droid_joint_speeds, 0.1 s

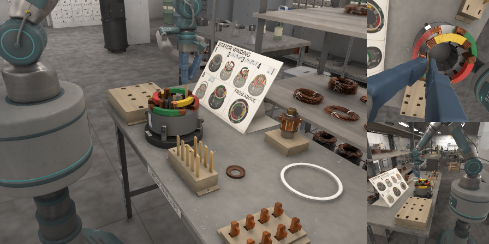R joints 32 29 111 0 42 -102, 457 -265 213, -2 1 -100, -94 33 2, 3. Torso joints 256. Base. Camera -292 -941 567, 65 60 -46, 68 -74 0

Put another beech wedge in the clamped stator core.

[0.00, 0.12, 0.02, 0.00, -0.15, 0.00, 1.00, 0.000, 0.000, 0.000, 0.00]
